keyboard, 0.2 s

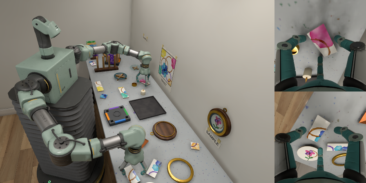R 29 819 494, 0 100 0, 85 0 53, 84, tips 0 -50 147, 43 25 147, -43 25 147. L 110 858 1339, 0 100 0, 67 0 74, 85, tips 0 50 147, 44 -25 147, -44 -26 147. Base. Camera 876, 3 59 81, 100 -6 0

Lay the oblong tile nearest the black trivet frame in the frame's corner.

L> a1 f6 s1 x1
